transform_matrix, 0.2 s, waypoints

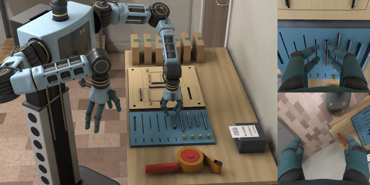R 438 -255 1168, 0 0 -100, 0 100 0, 112, tips 19 -66 131, 19 66 131, -19 66 131, -19 -66 131. L 435 251 858, -1 0 -100, 83 56 -1, 20, tips 19 18 131, 19 -18 131, -19 -18 131, -19 18 131. Base. Camera 1151 -1137 2056, -44 69 -57, 85 53 -2
right matrix: -1.000 0.000 -0.002 0.438 0.000 1.000 -0.001 -0.255 0.002 -0.001 -1.000 1.168; gripper: 0.112; thumb: 0.019 -0.066 0.131; index: 0.019 0.066 0.131; middle: -0.019 0.066 0.131; ring: -0.019 -0.066 0.131
left matrix: -0.562 0.827 -0.009 0.435 0.827 0.562 0.002 0.251 0.007 -0.006 -1.000 0.858; gripper: 0.020; thumb: 0.019 0.018 0.131; index: 0.019 -0.018 0.131; middle: -0.019 -0.018 0.131; ring: -0.019 0.018 0.131
base: 0.000 0.000 0.000

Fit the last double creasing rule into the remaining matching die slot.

right matrix: -1.000 -0.001 -0.002 0.438 -0.001 1.000 0.000 -0.255 0.002 0.000 -1.000 1.168
left matrix: -0.562 0.827 0.000 0.453 0.827 0.562 0.000 0.240 0.000 0.000 -1.000 0.850; middle: -0.019 -0.019 0.131
